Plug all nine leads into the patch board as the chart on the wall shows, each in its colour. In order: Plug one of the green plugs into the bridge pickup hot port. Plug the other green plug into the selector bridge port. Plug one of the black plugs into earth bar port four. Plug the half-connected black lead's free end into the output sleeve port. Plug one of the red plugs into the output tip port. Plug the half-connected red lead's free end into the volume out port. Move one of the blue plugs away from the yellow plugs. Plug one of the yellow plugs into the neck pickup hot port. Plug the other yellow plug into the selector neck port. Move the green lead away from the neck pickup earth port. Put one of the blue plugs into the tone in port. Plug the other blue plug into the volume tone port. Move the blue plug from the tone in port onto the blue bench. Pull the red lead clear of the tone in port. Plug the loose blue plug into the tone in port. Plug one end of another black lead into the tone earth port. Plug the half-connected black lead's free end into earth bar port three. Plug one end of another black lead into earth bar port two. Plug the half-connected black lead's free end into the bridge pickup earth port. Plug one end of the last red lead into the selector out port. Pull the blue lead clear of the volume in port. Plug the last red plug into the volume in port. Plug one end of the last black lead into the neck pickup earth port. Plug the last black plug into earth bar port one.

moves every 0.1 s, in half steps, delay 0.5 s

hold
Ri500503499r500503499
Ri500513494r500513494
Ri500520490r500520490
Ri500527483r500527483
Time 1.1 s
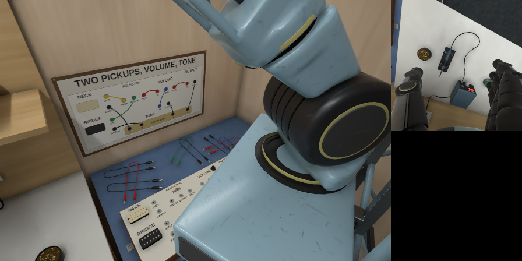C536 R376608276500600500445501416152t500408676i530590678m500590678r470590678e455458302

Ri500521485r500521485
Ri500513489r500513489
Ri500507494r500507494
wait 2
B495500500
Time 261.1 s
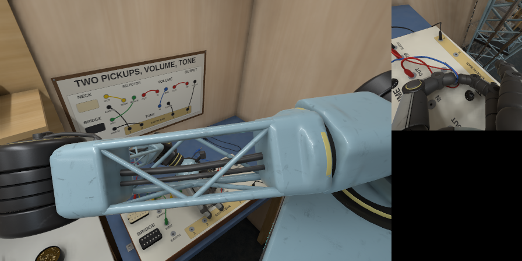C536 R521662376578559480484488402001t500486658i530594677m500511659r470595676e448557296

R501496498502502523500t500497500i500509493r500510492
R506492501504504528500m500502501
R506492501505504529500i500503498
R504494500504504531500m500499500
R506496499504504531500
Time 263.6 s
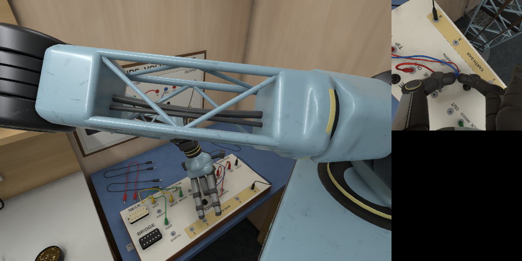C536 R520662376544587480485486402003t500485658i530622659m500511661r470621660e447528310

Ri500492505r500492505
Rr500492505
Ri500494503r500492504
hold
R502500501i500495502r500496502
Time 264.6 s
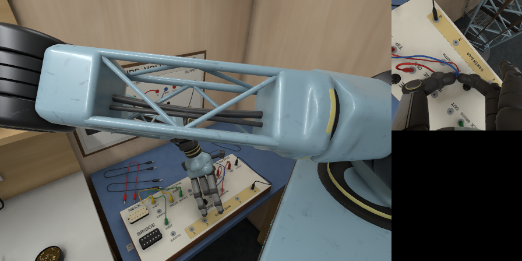C536 R520662376544587480485486402002t500486659i530600674m500511662r470597675e447528310

R501502498
R502504497
R502508497
R505512496
R504516498
R502522497
R502526497
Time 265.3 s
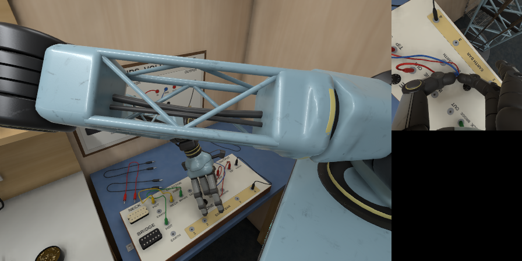C536 R520662376544587480485486402002t500486659i530595676m500511662r470595676e447528310

R503526495
R503524495
hold
hold
hold
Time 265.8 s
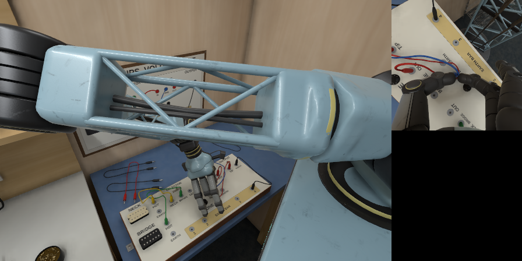C536 R521663376544588481485486402002t500486657i530595676m500512662r470595676e447530311

hold
R504516493
hold
R503512495
R502510497
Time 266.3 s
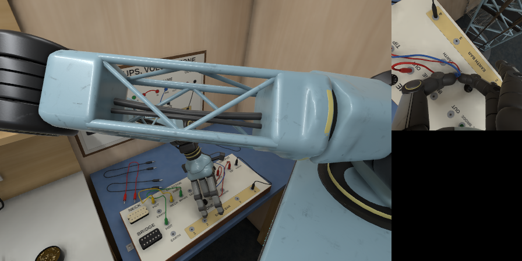C536 R521664376545587481485486402003t500486657i530595676m500512662r470595676e447530311

R501508498
R500508500
R500510500
R500512500
R500514500
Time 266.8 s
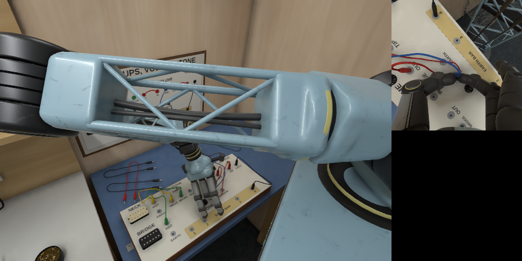C536 R520665376545587481485486402002t500486657i530595676m500512661r470595676e447531311

R500516500
R500516500
hold
hold
hold
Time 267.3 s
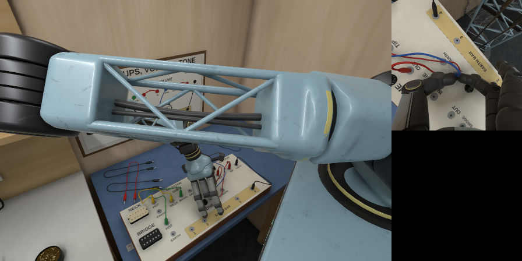C536 R520665376545587480485486402003t500486657i530595676m500512661r470595676e447531312

Rt500516490i500502499m500471479r500503499
R500510500t500507496i500513493m500484489r500513493
R500508500t500496500i500525485m500501496r500521488
R500506500t500492502i500521487m500507499r500525483
R503502499t500491502i500515489m500509500r500518487
R502494501t500494501i500508493m500509501
R496486502500502500500m500503501
R490474505502504501500
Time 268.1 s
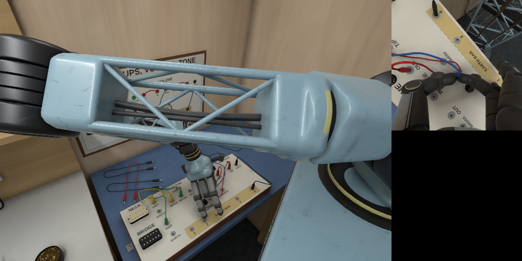C536 R520666376545587480485486402003t500486657i530599674m500512661r470599674e447531312

R485456517502512504500m500499500
R483442527503520507500
R485438543504528509500
R488442554507534511500t500501500
R489458566510538511500
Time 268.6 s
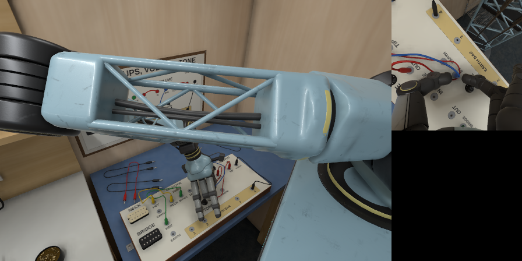C536 R520665376544587480484486402020t500478658i530623658m500521660r470624657e447531312

R490476574510538511500
R488492580510536511500
R489498582511536512500
R490500581513536510500
R488500580514538511500e518502558
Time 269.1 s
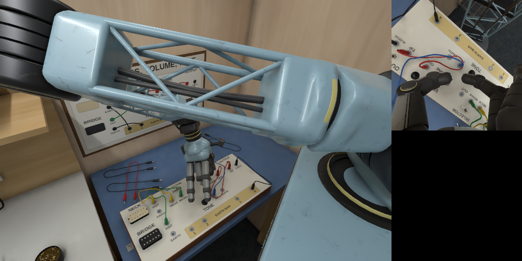C536 R516650386532592476463489408019t500478658i530624657m500520660r470624657e451516323

R486500579515536510500
R488500580514536508500
R488500580515536507500
R488502580516536505500
R486510576517536506500
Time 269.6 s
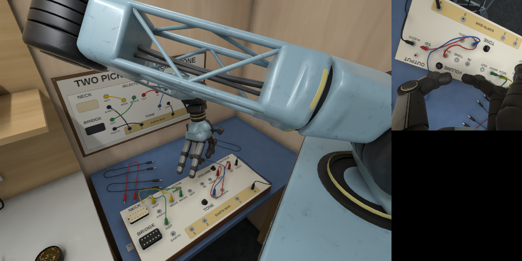C536 R512648405517596477438492422019t500478658i530624657m500520660r470624657e454515339

R487520574517536506500
R489532566517534503500
R489536555516532501500
R491532537512526500500
R494522525509518501500
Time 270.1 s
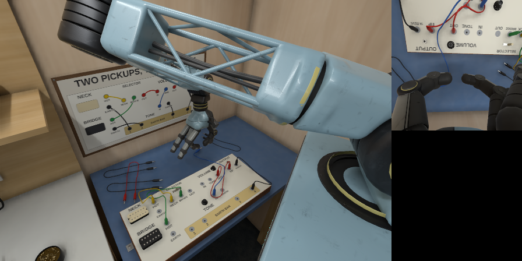C536 R508648428504599487414497449019t500478658i530624657m500520660r470624657e459518353

R499512513506510501500
hold
hold
hold
R498506503500512500500e497514498
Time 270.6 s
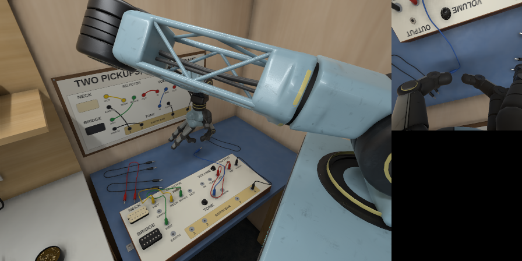C536 R506656443500600498403499475019t500478658i530624657m500520660r470624657e461524358

R497512508500526500500
R496516510500534500500
R498518511500534500500
R498520511500534500500
R497520508500534500500
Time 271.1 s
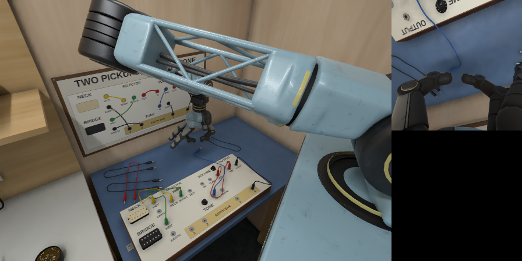C536 R506657444499600500403499478019t500478658i530624657m500520660r470624657e461524358

R496522507500534500500
R496524507500534500500
R497526508500534500500
R499526509500534500500
R499524509500532500500
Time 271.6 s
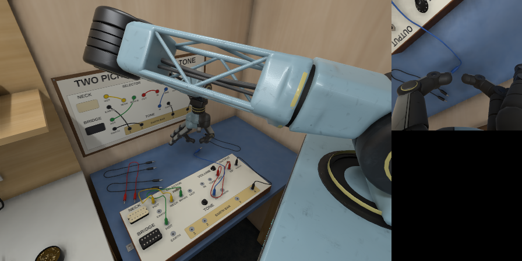C536 R505662446500600500400500509019t500478658i530624657m500520660r470624657e461529360

R497526508500532500500e503522507
R497528505500534500500
R498530503500534500500
R500528504500534500500
R501530503500530500500
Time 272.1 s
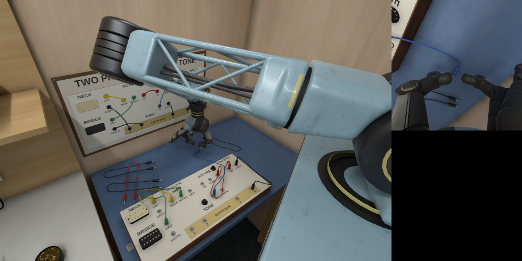C536 R504668448500600500408500539019t500478658i530624657m500520660r470624657e462534363

R499528502502518501500
R500526500
R500520500500502500500
R500514500
hold
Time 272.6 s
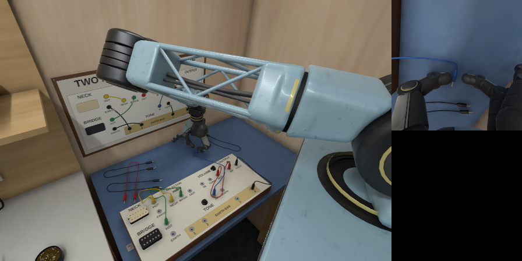C536 R504676450500600499424501565019t500478658i530624657m500520660r470624657e463540365

hold
R502506501m500499501
Rt500504501m500496501
hold
R502506501m500496501
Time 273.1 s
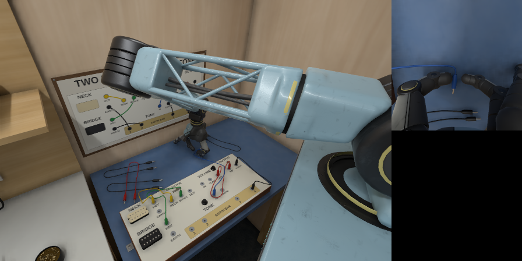C536 R504680450500600500428500569018t500478657i530624657m500520659r470624657e464542366

Rt500503501m500496501
R500508500t500503501m500496501
Rt500503500m500496500
Rt500500501m500499500
Rt500504497i500497503m500491495r500497502
Rt500511493i500493506m500481488r500493506
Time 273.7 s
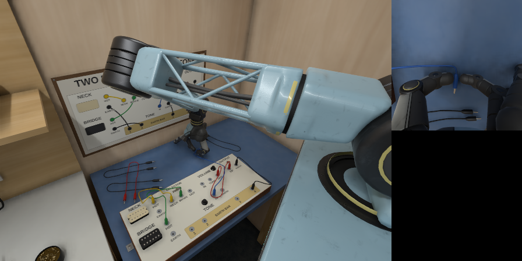C536 R504680450500600500428500569009t500482657i530624657m500515660r470624657e464543366

Rt500516490i500493506m500474482r500492506
Ri500492506m500476484r500492506
R499502497t500516491i500492506m500476484r500492506
R501496498t500515492i500492506r500492506
R501488498i500492506m500475484r500492506
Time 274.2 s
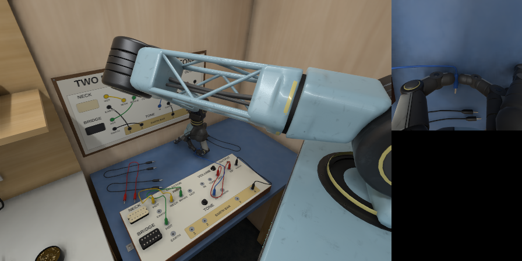C536 R504681450500600500428500569003t500485656i530622659m500511658r470622659e464543367

R501478498i500492506m500475483r500492506e495494492
R499470497i500492505r500492505
R500466500t500515491i500492505r500492505
R500476500i500492505r500492505
Ri500492505r500492505
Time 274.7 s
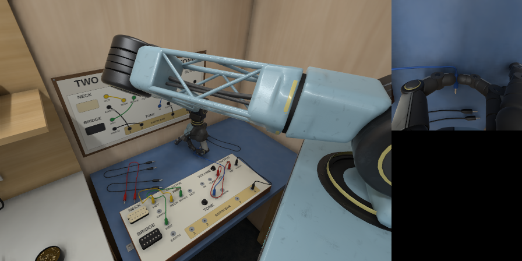C536 R504680451499600501428499570001t500486656i530616664m500511658r470616663e464542366

R500500500i500493504r500491504
hold
Rr500495502
hold
R500494496498498503500
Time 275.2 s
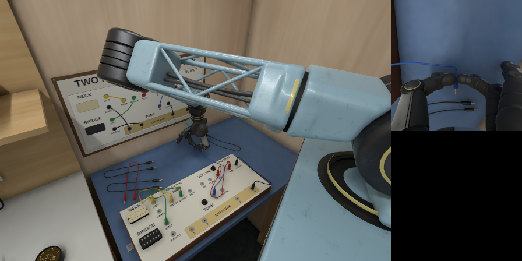C536 R504673450500600500428500569001t500486656i530602673m500511659r470603673e463538365

R503482488494496506500
R508464476488494511500
R512446462481492519500
R513432452475490525500
R518424441471490527500
R516428432470490526500e538438540
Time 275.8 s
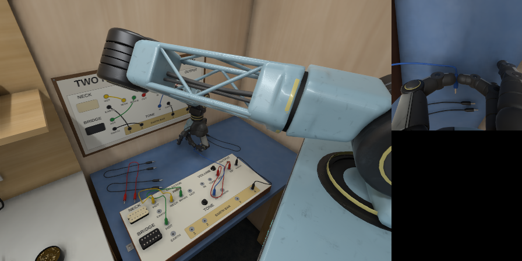C536 R504673450498600499427500569001t500486656i530598675m500511659r470595676e464536366

R517436428468490525500e536452537
R517454428468488525500
R518474429468488525500
R518490429466488524500
R517498428464488524500
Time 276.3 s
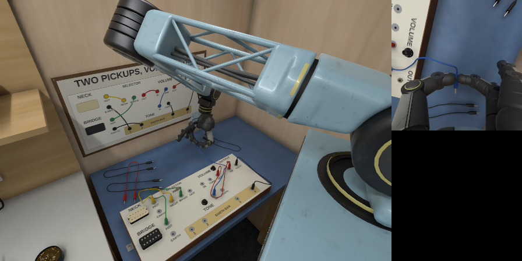C536 R507657437481596480422498563001t500486656i530598675m500511659r470595676e471519374

R517502428465488523500
R517502428465490523500
R515504427465488523500
R516506430466488521500
R513512437466488521500
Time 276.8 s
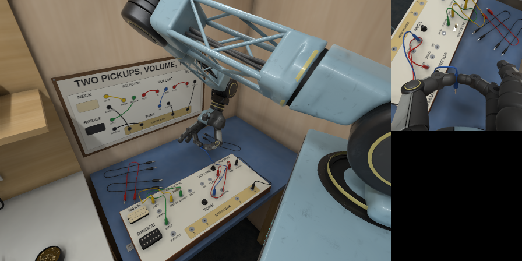C536 R511649418466582453417497555001t500486656i530598675m500511659r470595676e481516385

R512522444465488518500
R509532456469488516500e547556546
R506540471475490513500t500516491i500498500m500473482e551554546
R504536486485494509500
R501530494492498505500i500498501
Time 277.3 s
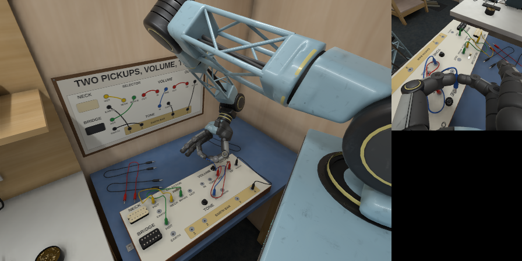C536 R514649399459557429412495547001t500486656i530598675m500511659r470595676e489525395

R498518496
Rt500517490i500498501m500473481
hold
hold
R502502501
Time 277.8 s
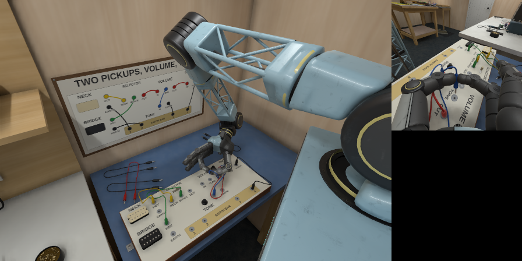C536 R516657390460535415409495541001t500486657i530596676m500510659r470595676e497538403

R505510508
R508520514
R504522509
R500518500
R498510496
